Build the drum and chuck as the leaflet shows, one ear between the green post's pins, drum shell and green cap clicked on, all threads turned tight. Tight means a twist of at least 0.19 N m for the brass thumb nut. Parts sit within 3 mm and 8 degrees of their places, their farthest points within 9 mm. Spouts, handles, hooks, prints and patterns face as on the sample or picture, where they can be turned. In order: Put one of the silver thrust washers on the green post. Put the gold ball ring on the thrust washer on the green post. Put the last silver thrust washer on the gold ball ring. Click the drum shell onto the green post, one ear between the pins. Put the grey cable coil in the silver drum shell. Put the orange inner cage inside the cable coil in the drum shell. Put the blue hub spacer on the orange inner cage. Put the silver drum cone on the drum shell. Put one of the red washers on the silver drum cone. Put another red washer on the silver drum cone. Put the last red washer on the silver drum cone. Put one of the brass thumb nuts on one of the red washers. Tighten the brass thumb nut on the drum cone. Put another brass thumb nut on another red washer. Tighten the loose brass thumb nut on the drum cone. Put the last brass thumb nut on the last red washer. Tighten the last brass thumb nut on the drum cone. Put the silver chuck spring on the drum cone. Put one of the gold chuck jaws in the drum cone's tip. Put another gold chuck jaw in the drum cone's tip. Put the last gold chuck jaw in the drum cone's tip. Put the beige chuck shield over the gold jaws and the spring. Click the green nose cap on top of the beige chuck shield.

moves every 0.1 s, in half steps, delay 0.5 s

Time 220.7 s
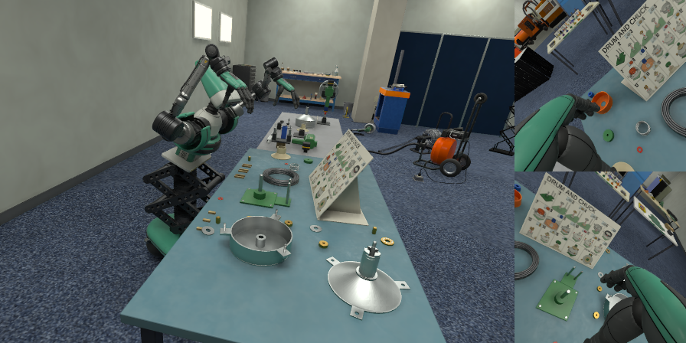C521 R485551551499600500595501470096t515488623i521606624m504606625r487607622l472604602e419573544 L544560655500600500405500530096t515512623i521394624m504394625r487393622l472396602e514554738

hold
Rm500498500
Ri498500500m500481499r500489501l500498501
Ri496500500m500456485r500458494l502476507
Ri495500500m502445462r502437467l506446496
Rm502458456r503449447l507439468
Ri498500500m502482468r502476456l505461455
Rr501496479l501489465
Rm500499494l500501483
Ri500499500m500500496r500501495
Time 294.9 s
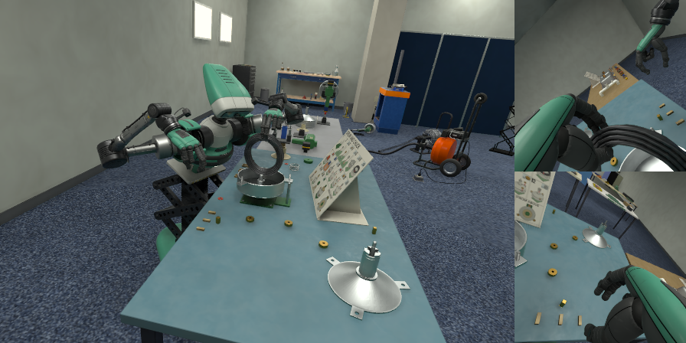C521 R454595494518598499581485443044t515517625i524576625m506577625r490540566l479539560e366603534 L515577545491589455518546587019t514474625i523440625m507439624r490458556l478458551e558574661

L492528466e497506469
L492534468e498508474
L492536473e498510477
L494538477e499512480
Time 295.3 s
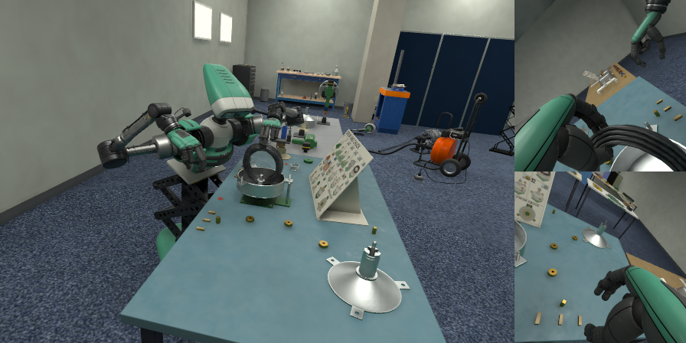C521 R454594494518598499581485443044t515517625i524576625m506577625r490540566l479539560e366603534 L514586540491589455518546587019t514474625i523440625m507439624r490458556l478458551e559576658

L495544479t506461481i498516494m498515494e501518481
L495544482e499516483
L494542487e501516488
L496542492e503520492
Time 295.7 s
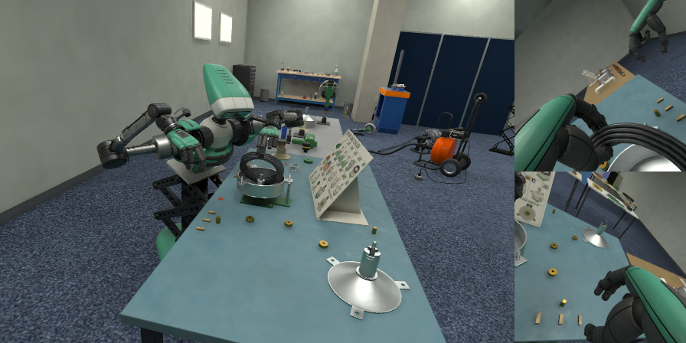C521 R454595495518598499581485443044t515517625i524576625m506577625r490540566l479539560e366604534 L512593532491589456518545587019t515473624i524439625m507438625r490458556l478458551e558577651

L497544498e503520495
L500546500e504520498
L499542502499500502500t502479493i498508497m499508497e504520501
L498534506t500501500i500501500m500501500e506518506
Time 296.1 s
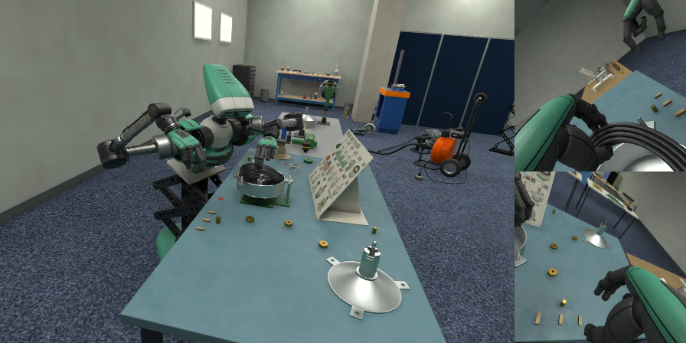C521 R454595495518598499581485443044t515517625i524576625m506577625r490540566l479539560e366603534 L512603527491589456518545587019t515472624i525438625m506438625r490458556l478458551e558581646

L500520507i500499500m500500499
Lt500501500m500499500
Lt500500499i500498500m500498500
Lt500503500i500496500m500495500r500502503l500501503
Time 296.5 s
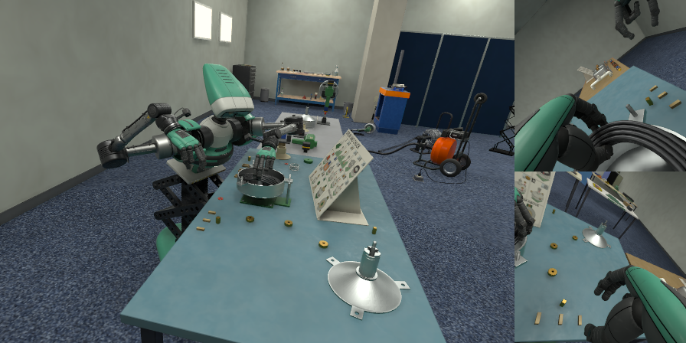C521 R454595494518598499581485443044t515517625i524576625m506577625r490540566l479539560e366603534 L511614525491589456518545587019t515472624i525438625m506437626r490458556l478458551e558585645

Lt500501500i499496500r500502506
hold
Li499497500r500500504l500500502
Lr500500502
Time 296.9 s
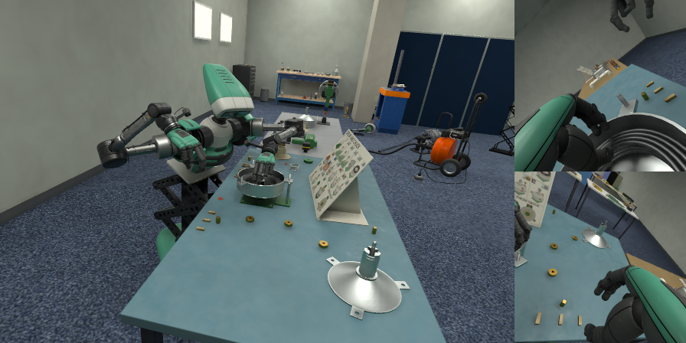C521 R454594495518598499581485443044t515517625i524576625m506577625r490540566l479539560e366603534 L511619526490589455518546587022t515474624i525437625m506437625r490458556l478458551e559588646

Li500497500l500500502
Li500497501m500497501
Ll501500501
L499492497m501497501l501501501
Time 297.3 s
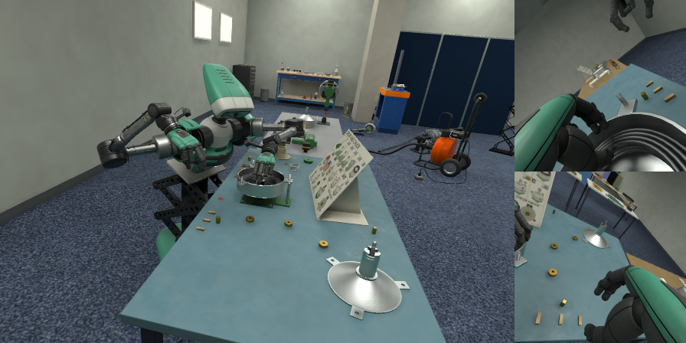C521 R454594495518598499581485443044t515517625i524576625m506577625r490540566l479539560e366603534 L511619526490589455518546587026t515475624i524434625m506434625r490460560l478459554e559588646

L499482497i501497501
L499468497504500498500i501496501m501497501
L500456500515500496500i501498500m500501500
L501446503523500494500i500501499r500500502l500500501
L501446506529500493500t500499500l500500502e475444476
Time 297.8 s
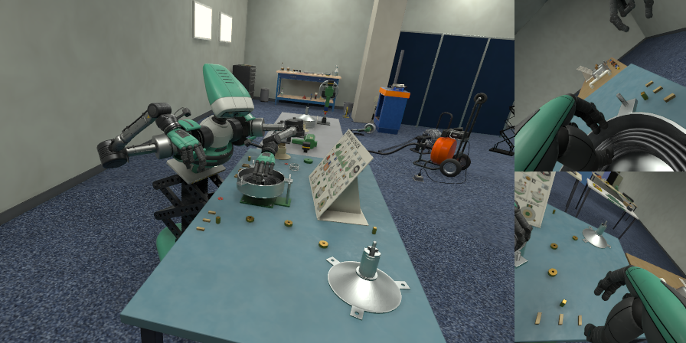C521 R454594495518598499581485443044t515517625i524576625m506577625r490540566l479539560e366603534 L511619527490589456518545587026t515475624i523434625m506433625r490460563l478460556e559588646

L500454507531500494500i499502500r500500502
L500460507527500496500
L502470508519500496500r500500501
L502476508512500496500
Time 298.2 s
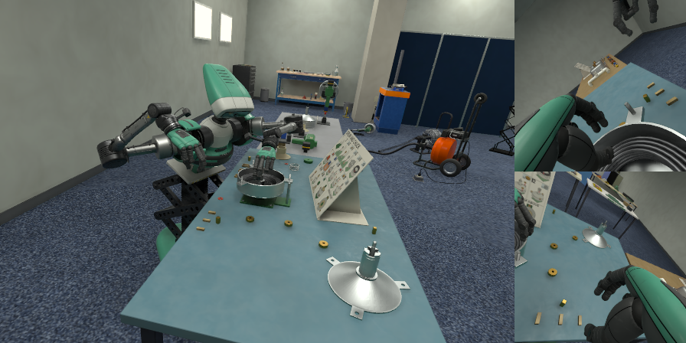C521 R454594495518598499581485443044t515517625i524576625m506577625r490540566l479539560e366603534 L511611526492592462519539590029t515475624i524430626m507431626r490460563l479460557e557583644

L500484507l501501501
L501492503
hold
hold
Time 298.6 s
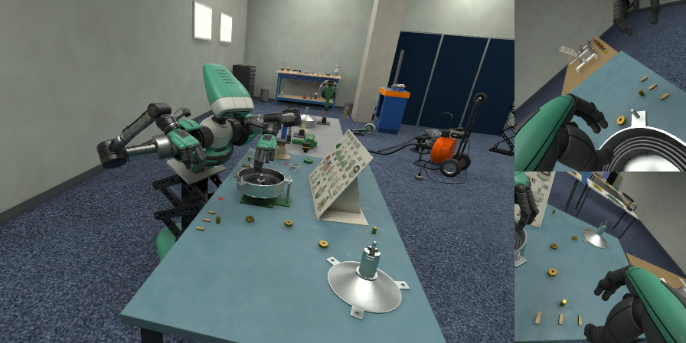C521 R454595495518598499581485443044t515517625i524576625m506577625r490540566l479539560e366603534 L512602528496598481520519596027t515474624i524433626m507432626r490460565l478460559e552574639

hold
hold
L501500498
hold
hold
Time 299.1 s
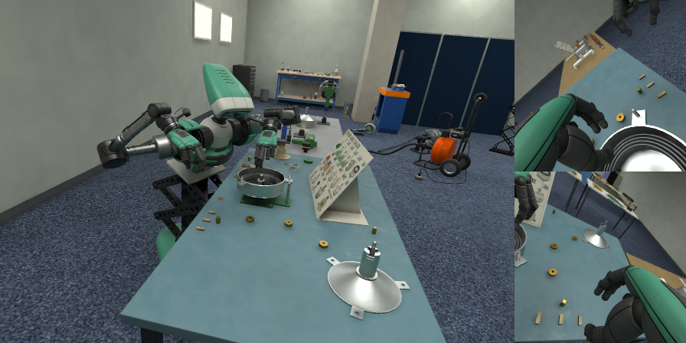C521 R454594495518598499581485443044t515517625i524576625m506577625r490540566l479539560e366603534 L512600530497599485520515597026t515474624i523433626m507432626r490460566l479461560e551571638

hold
Lt500502501i500496500
Lt499516502i501480500m500489500r500501505l500500501
Lt497537499i500460495m499469498r498491529l500500515
Lt498550489i498453488m498453491r496456547l496480540
Lt499543483i497461484m497451483r494419535l492438539
Lt500528483i497477487r496426512l488417509
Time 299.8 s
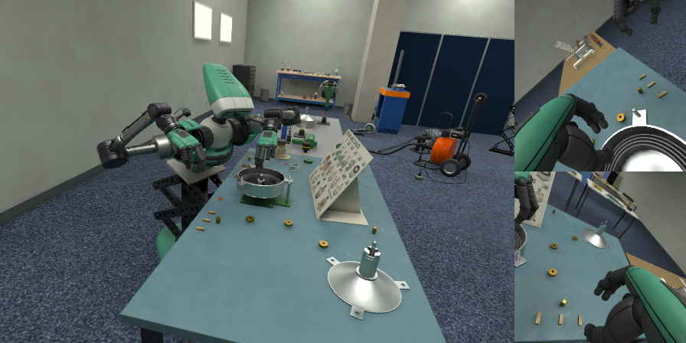C521 R454594495518598499581485443044t515517625i524576625m506577625r490540566l479539560e366603534 L512600529497599485520515597027t515474624i523433626m507432626r490460566l479461560e551572638

Li499487491m499484490r502451491l494437487
Lt499505495m500494496r503480491l499473483
Lr503491495l501491491
L499490502t502496503i500505504m500504504r501503503l502500500
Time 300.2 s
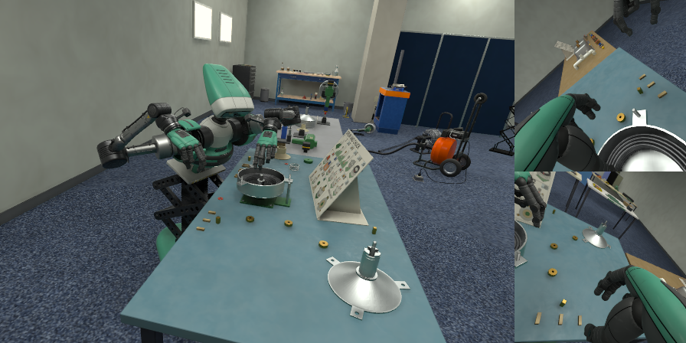C521 R454594495518598499581485443044t515517625i524576625m506577625r490540566l479539560e366603534 L512600529497599485520515597094t513508624i523396622m506403624r488451596l479461578e551572638

L499474502t503496504r500504504
L500450500500498500500t502496504i500505504m500505504r500504504
L502424501i500501500m500501500r500502502e481464497
L507408507502494501500t500491505i500504502m500503501r500501501
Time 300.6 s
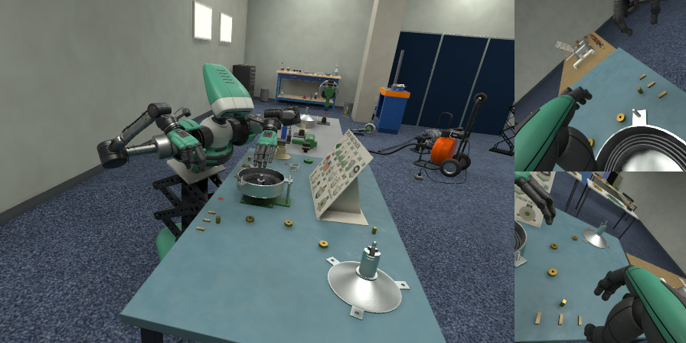C521 R454594495518598499581485443044t515517625i524576625m506577625r490540566l479539560e366603534 L512600529497599485520515597096t513536607i521370607m504370608r487372606l469379588e551572638

L517402518502492501500t500499501i500499500m500499500
L531410533502488501500t500495502i500503502m500502501
L547426548502486501500t500504498i500499500m500500501
L561446563502486501500t500499501i500501501m500501501e513484557
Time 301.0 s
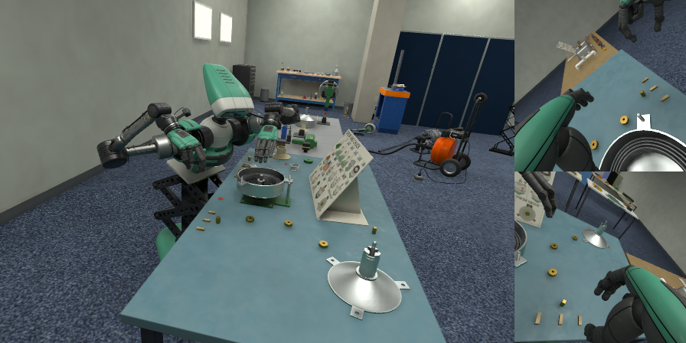C521 R454594495518598499581485443044t515517625i524576625m506577625r490540566l479539560e366603534 L512593529497599485519515597096t515531611i521376611m504375613r487375610l471380589e550570637

L567468572502486501500t500493504i500504502m500503501e521494569
L571486577502484501500t500501499i500500501m500501500e525506570
L573494578502484501500t500504498i500499500e523510573
L574500576503486502500m500498500
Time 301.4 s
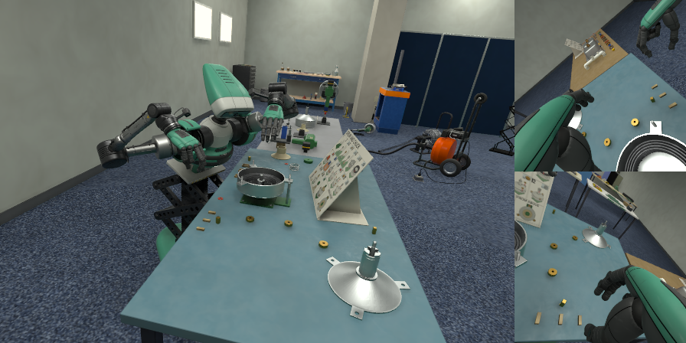C521 R454595495518598499581485443044t515517625i524576625m506577625r490540566l479539560e366603534 L517573534497599486512514598096t515527614i521377612m504376613r487376610l471380589e547562639

L572500575503486502500i500499499m500499500
L571502577504486501500
L573500578503484499500e506516569
L574500576503484499500e503514564
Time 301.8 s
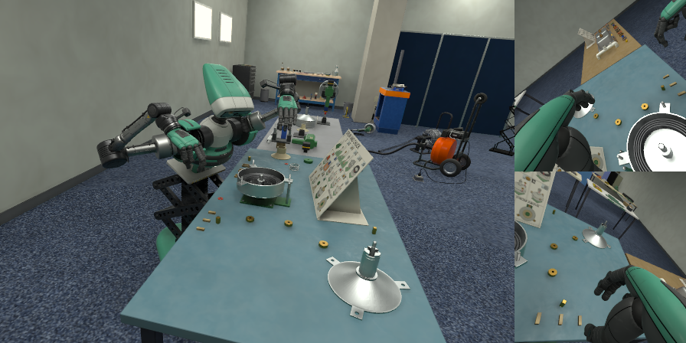C521 R454594495518598499581485443044t515517625i524576625m506577625r490540566l479539560e366603534 L530567548498599486502514599096t515524616i521379614m504378614r487376610l471380589e551561653

L571498577503486502500e501516556
L572498575503486502500e500518550
L574500576503484499500e497518551
L574500576503484499500e495516547
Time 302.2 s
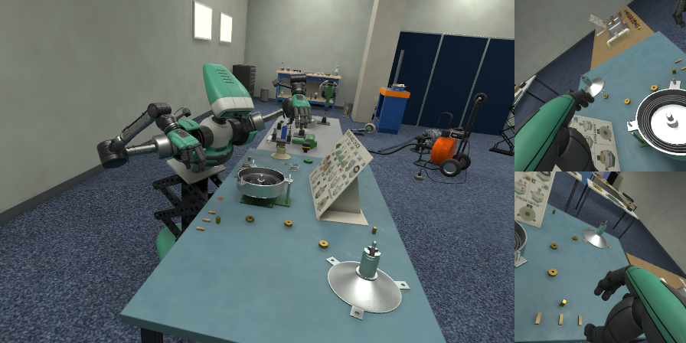C521 R454594495518598499581485443044t515517625i524576625m506577625r490540566l479539560e366603534 L548567566498599488490512599096t515530613i521377613m504376614r487376610l471380589e555565668

L571500577504486501500e494514542
L571500577504486501500
L572500575502484501500
L574500576502484501500
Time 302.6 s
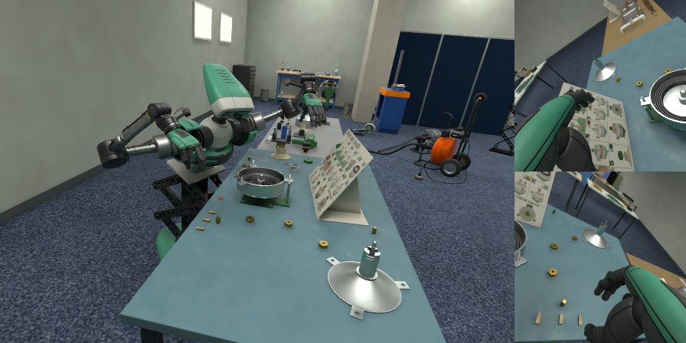C521 R454594495518598499581485443044t515517625i524576625m506577625r490540566l479539560e366603534 L562567581498599489480511597096t515530613i521377613m504376614r487376610l471380589e555569681

L574498576504486501500
L572498575504486501500e492502519
L572500575503484499500
L573500578503484499500
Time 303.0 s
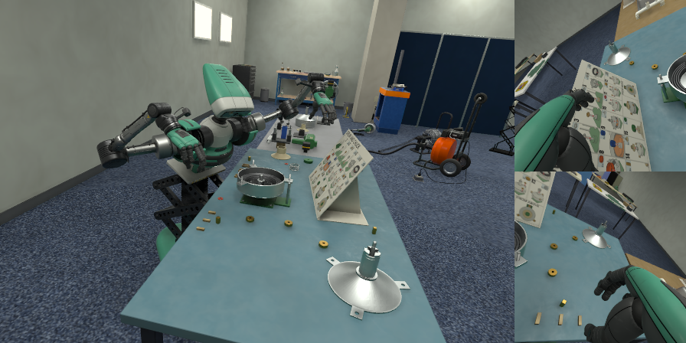C521 R454594495518598499581485443044t515517625i524576625m506577625r490540566l479539560e366603534 L580567600499600491468509594096t515530613i521377613m504376614r487376610l471380589e554572690

L574500576503486499500
L572500575503486499500
L572504575503484499500
L571514574504484501500e498494499
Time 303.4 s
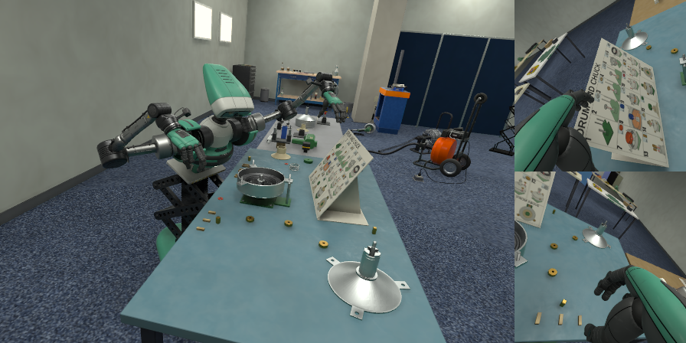C521 R454595495518598499581485443044t515517625i524576625m506577625r490540566l479539560e366603534 L596567616499600492457507590096t515530613i521377613m504376614r487376610l471380589e553575695

L569530570504486501500e499500502
L558550561504486498500e500516514
L547576548504484498500e496532531
L533592534503484499500
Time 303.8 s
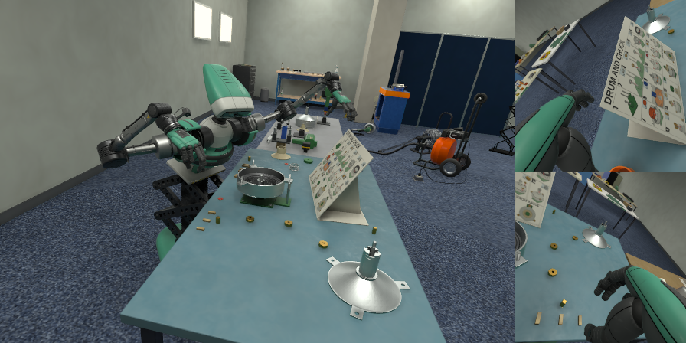C521 R454594495518598499581485443044t515517625i524576625m506577625r490540566l479539560e366603534 L612567633499600494447505585096t515530613i521377613m504376614r487376610l471380589e552576697

L517598518503484499500
L506604506503486499500
L500606500503486499500
L498604499503488499500
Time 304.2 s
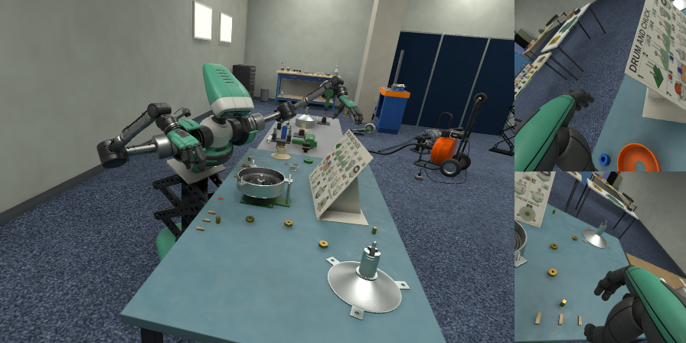C521 R454595495518598499581485443044t515517625i524576625m506577625r490540566l479539560e366603534 L626576647500600496438503579096t515530613i521377613m504376614r487376610l471380589e552577698

L497602501502492501500
L497596501502494501500
L498584499
L498564499
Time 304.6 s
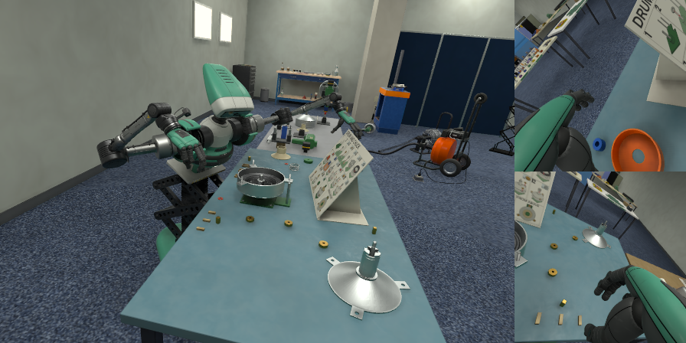C521 R454594495518598499581485443044t515517625i524576625m506577625r490540566l479539560e366603534 L630598650500600499430501571096t515530613i521377613m504376614r487376610l471380589e550586707

L500544500
L500524500
hold
hold
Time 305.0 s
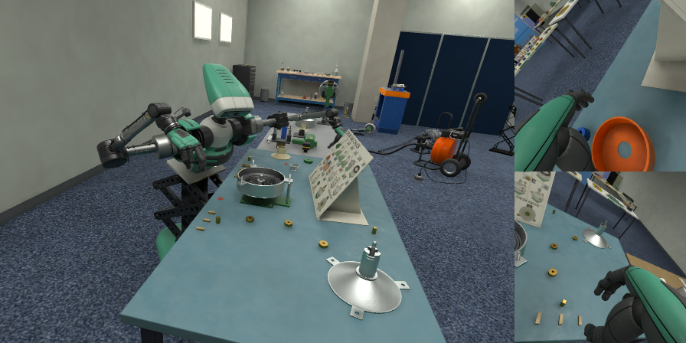C521 R454594495518598499581485443044t515517625i524576625m506577625r490540566l479539560e366603534 L629620650500600500425500567096t515530613i521377613m504376614r487376610l471380589e546593714

hold
hold
hold
hold
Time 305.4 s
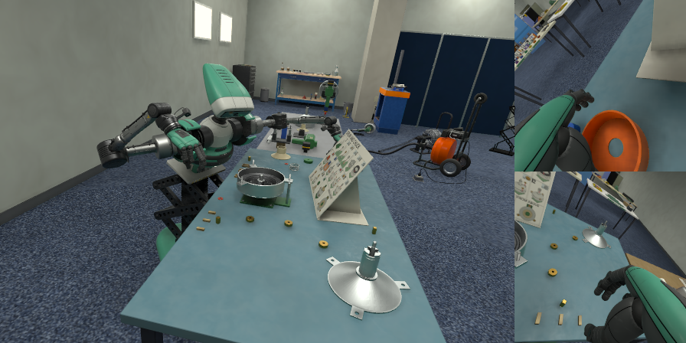C521 R454594495518598499581485443044t515517625i524576625m506577625r490540566l479539560e366603534 L629628650500600500425500567096t515530613i521377613m504376614r487376610l471380589e545595715

hold
L501506503
L504516505
L504528505
L503532502
L502526501
L500518500t500497501i500503502m500502502r500503502l500501501
L498510499t500495503i500505504m500505504r500506504l501502503
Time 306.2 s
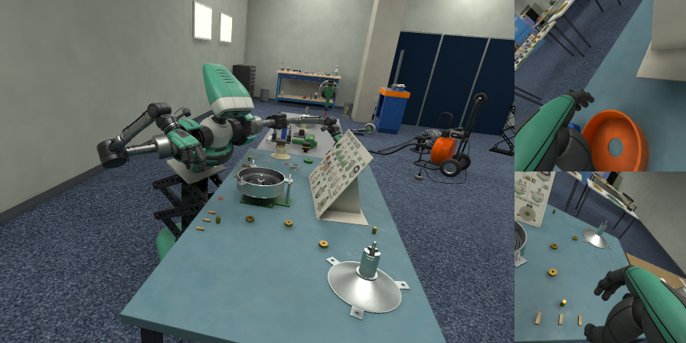C521 R454594495518598499581485443044t515517625i524576625m506577625r490540566l479539560e366603534 L630629650500600500426500567096t515530613i521377613m504376614r487376610l471380589e545596715

hold
L499500502t500498502i500505504m500505504r500505504l501503503
Li500505504m500505504r500504503l500505505
L500500500t500505497i500506504m500505504r500505503l500505505
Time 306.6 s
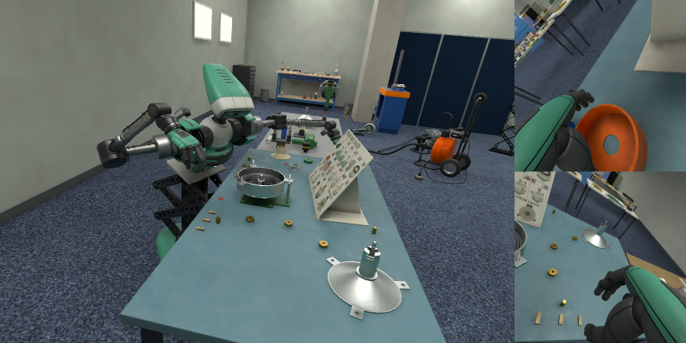C521 R454594495518598499581485443044t515517625i524576625m506577625r490540566l479539560e366603534 L630635651500600500425500567096t515530613i521377613m504376614r487376610l471380589e544597716

Li500507504m500506503r500505503l500505504
Li500503501m500506503r500505503l500505504
Lm500506503r500504503l500506504
Lm500505502r500505503l500507505
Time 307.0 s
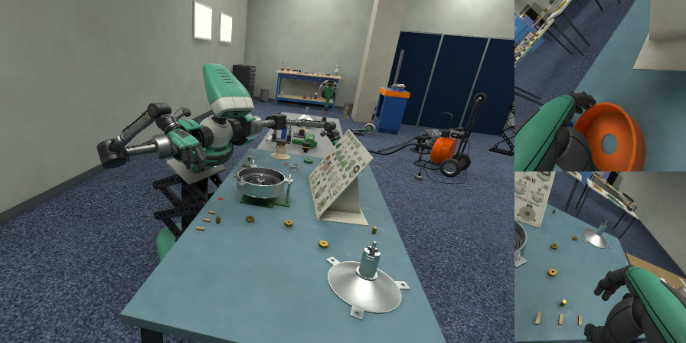C521 R454594495518598499581485443044t515517625i524576625m506577625r490540566l479539560e366603534 L630636651500600500425500567096t515526616i521382617m504381618r488382614l472384593e544597716

Lm500505502r500505502
Lt500498501m500501500l500501501
Lt500493503i500503501m500501500
L500496500t500489505i500506502m500503500
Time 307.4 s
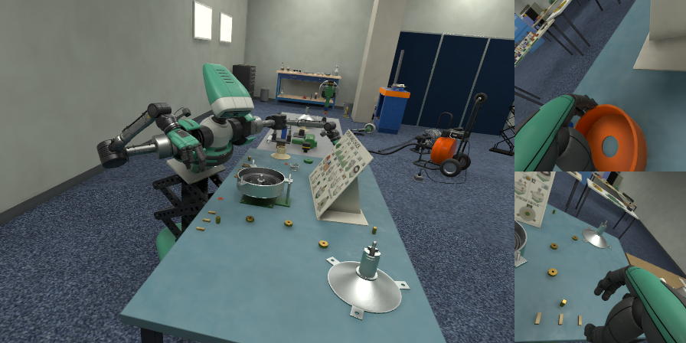C521 R454594495518598499581485443044t515517625i524576625m506577625r490540566l479539560e366603534 L630636651500600500425500567096t515530613i521388621m504388622r488387618l472391599e544597716

L500482500t500490505m500505501
L500462500t499491504i500507503m500510502r500505501l500501501
L500434500t498493503m500511502r500503501
L498412499e509480489
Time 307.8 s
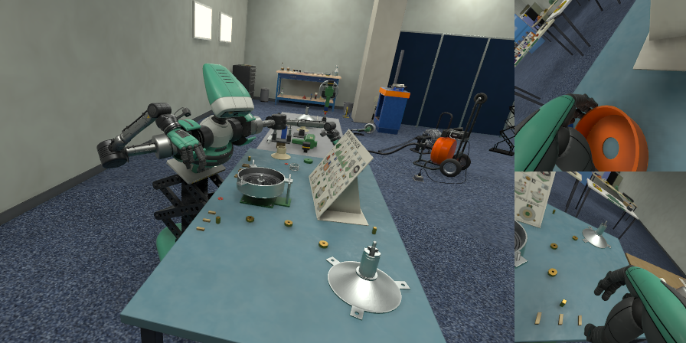C521 R454594495518598499581485443044t515517625i524576625m506577625r490540566l479539560e366603534 L630636651500600500425500567096t515530613i521388620m504392624r488393621l472398603e544597716

L498398499500502500500t496494502r501505502e513474485
L500392500500506500500r501503501e517472478
L500392500500510500500e521472468
L501390498500512500500e520464463
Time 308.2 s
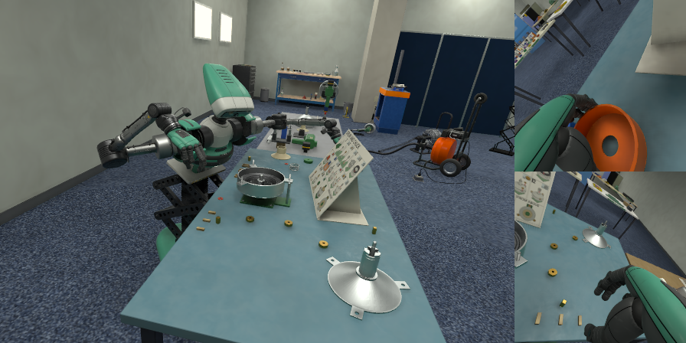C521 R454594495518598499581485443044t515517625i524576625m506577625r490540566l479539560e366603534 L630631651500600500425500567096t517524616i521390621m504390624r487393621l472397603e544596716

L499390497500514500500t495496501r501505501e519456457
L495390497500516500500
L486396488500516500500t495497500m501512502
L477400477500516500500
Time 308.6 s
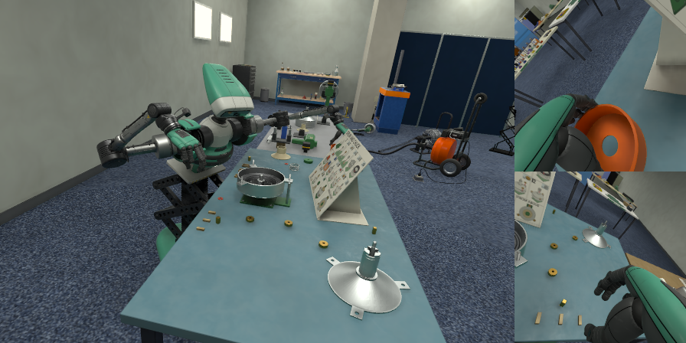C521 R454595495518598499581485443044t515517625i524576625m506577625r490540566l479539560e366603535 L630609651500600500427500569096t517523617i521389621m504389624r487392621l472399604e547591712

L459414460501516498500
L444430448501516498500
L431454437500514500500e493482496
L424474430500514500500
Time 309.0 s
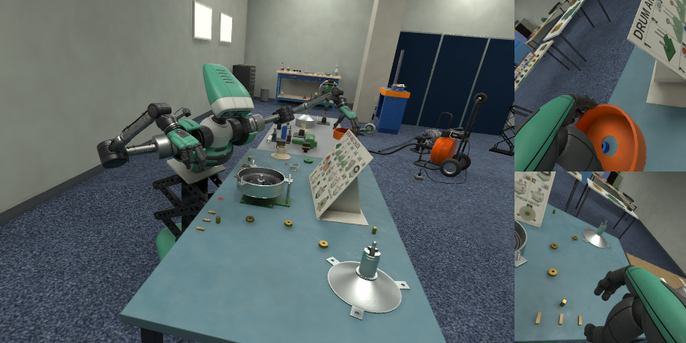C521 R454594495518598499581485443044t515517625i524576625m506577625r490540566l479539560e366603534 L629586650500600500435500576096t516523617i521389621m504389624r488392621l472399604e551583703

L421488428500516500500
L422496426499516502500
L422500426499516502500
L422500426499516502500t498497501m500512502e503498492
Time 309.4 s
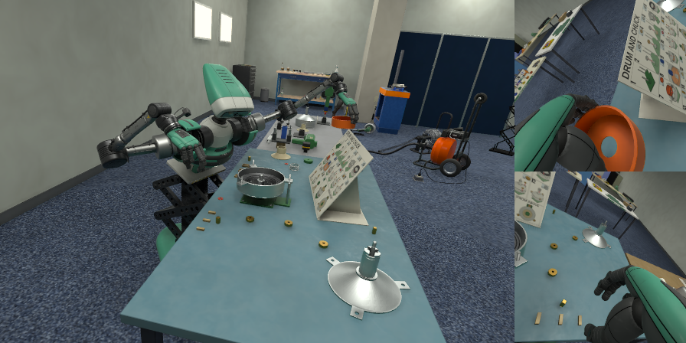C521 R454594495518598499581485443044t515517625i524576625m506577625r490540566l479539560e366603534 L620569641500600500445500584096t515523617i521391622m505390624r488392621l472399604e553575695

L419498427500516500500e499488490
L419498427500516500500
L421500428499516502500r501507502
L422500426499516502500
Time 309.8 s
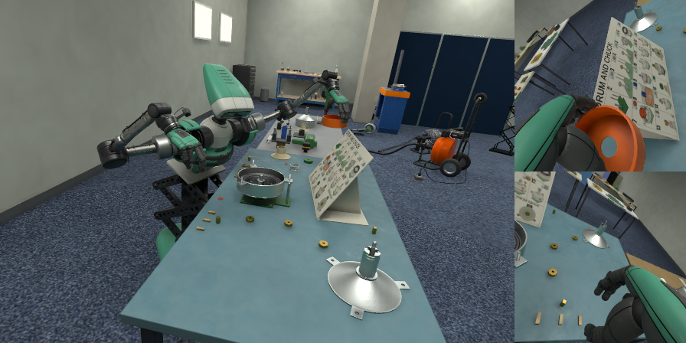C521 R454594495518598499581485443044t515517625i524576625m506577625r490540566l479539560e366604534 L603567625500600500455500589096t515523617i521391622m505390624r488392621l472399604e552574695

L421500428499514502500
L419498427500514500500e503480463
L421498428500516500500e501476460
L422496426499516502500e500478457
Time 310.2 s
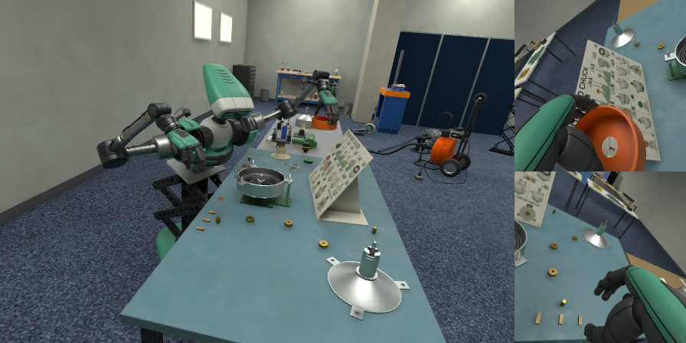C521 R454594495518598499581485443044t515517625i524576625m506577625r490540566l479539560e366604534 L585567609501600500466500594096t516523617i521391622m504390624r488393621l472399604e553572693

L422498426499516502500
L421498428498516499500
L421500428498516499500
L421498428500516500500e491478438
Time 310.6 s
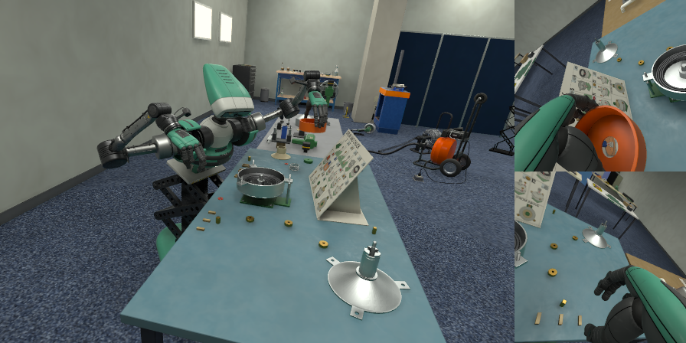C521 R454594495518598499581485443044t515517625i524576625m506577625r490540566l479539560e366603534 L568567593500600500477500597096t517524617i521391622m504391625r488394622l472399604e554570686

L422498426499516502500e487476436
L422498426499516502500e484478434
L421500428498514499500e481482432
L421508428500514500500e479488431
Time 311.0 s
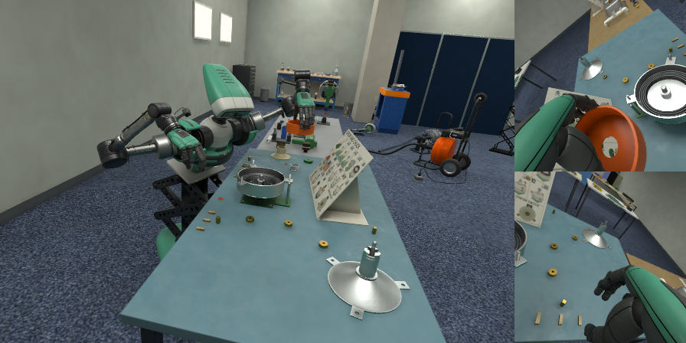C521 R454594495518598499581485443044t515517625i524576625m506577625r490540566l479539560e366603534 L551567577500600500489500599096t517524617i521391622m504391625r488394622l472399604e554565675

L424520430500516500500e480496436
L431538434500516500500e484504441
L444564448497514501500e497518457
L456580461497514501500e508528474
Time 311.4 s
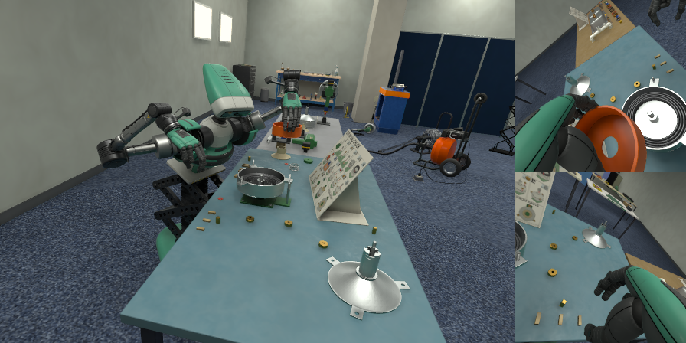C521 R454594495518598499581485443044t515517625i524576625m506577625r490540566l479539560e366603534 L536567563500600500499500600096t517524617i521391622m504391625r488394622l472399604e552560660

L474594478499512502500e516534487
L486600488500508500500
L495590497500504500500
L497574501
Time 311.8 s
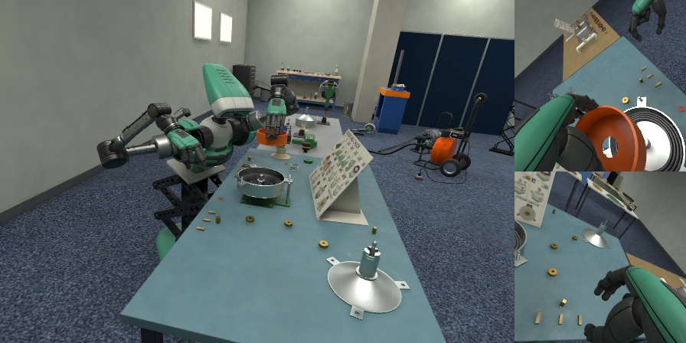C521 R454595495518598499581485443044t515517625i524576625m506577625r490540566l479539560e366603534 L520572548500600501511499599096t517524617i521391622m504391625r488394622l472399604e547559646

L500552500t495496501r501505501
L499534502
L499516502
hold
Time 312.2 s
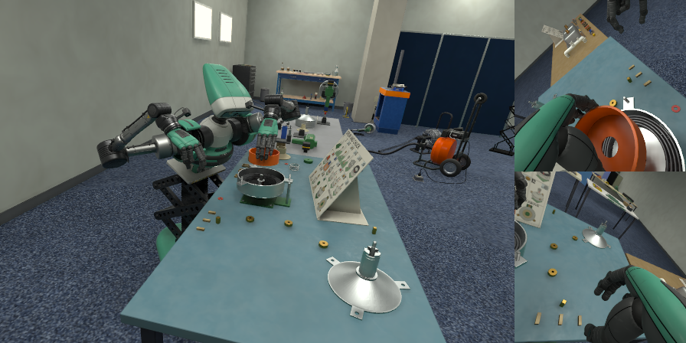C521 R454594495518598499581485443044t515517625i524576625m506577625r490540566l479539560e366603534 L513594542500600500520500598096t517524617i521391622m505391625r488394622l472399604e550566642

L500498500
hold
L502500501
L499506504502500501500
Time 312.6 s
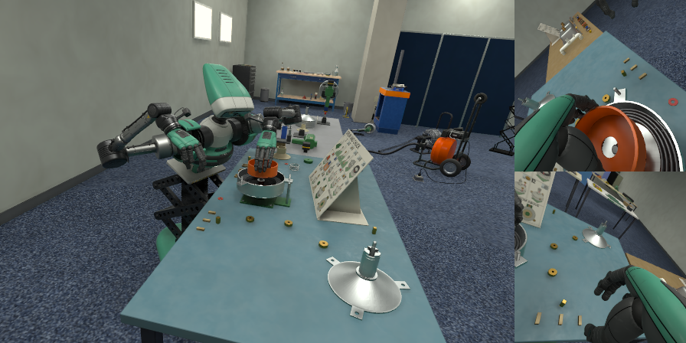C521 R454594495518598499581485443044t515517625i524576625m506577625r490540566l479539560e366603534 L513605542500600500520500598096t516524617i521392622m504391625r488394622l472399604e553571642

L498512506503500502500
L498518503503500502500e502504501
L499522502503500502500e500500500
L500524500
L499522502
L499520502
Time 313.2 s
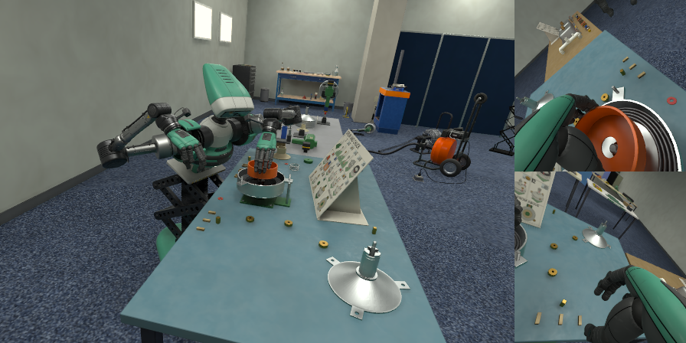C521 R454594495518598499581485443044t515517625i524576625m506577625r490540566l479539560e366603534 L513606542499600501520499598096t516524617i521392622m505391625r488394622l472399604e553572642

L500514500
L500508500
hold
hold
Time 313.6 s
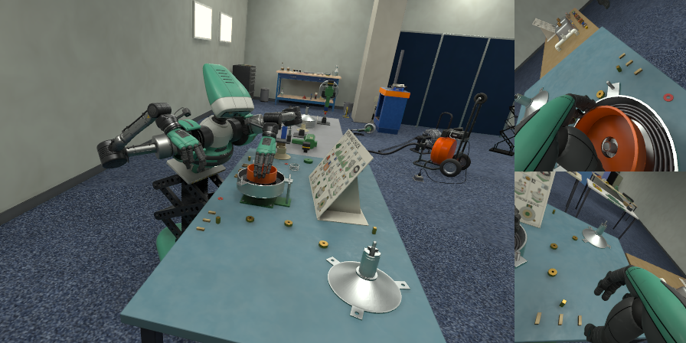C521 R454594495518598499581485443044t515517625i524576625m506577625r490540566l479539560e366603534 L513611543498600503520498598096t516524617i521392622m504391625r488394622l472399604e554573642

hold
L500506500
L500514500t497496501
L499522502
